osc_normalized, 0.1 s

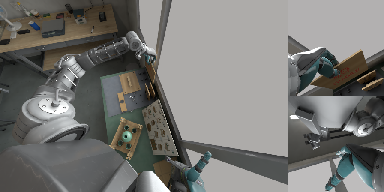R 255 -161 706, 67 20 72, -68 -23 70, 96, tips 15 -12 123, 21 106 124, 4 106 125, -13 107 122. L 576 350 440, 0 0 -100, -89 45 -1, 1, tips 15 -38 124, 24 -54 125, 6 -54 125, -10 -43 56. Base. Head 45 69. Camera 200 40 1013, 26 26 -93, 71 -71 0

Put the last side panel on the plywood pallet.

[0.000, 0.000, 0.000, 0.000, 0.000, 0.000, -1.00, 0.000, 0.000, 0.000, 0.000, 0.000, 0.000, 0.000, 0.000, 0.000, 0.000, 0.000, 0.000, 0.000, 0.000, 0.000, 0.000, 0.000, 0.000, 1.00, 0.000, 0.000, 0.000, 0.000, 0.000, 0.000, 0.000, 0.000, 0.000, 0.000, 0.000, 0.000, -0.089, -0.161, 0.002, 0.000, 0.000]
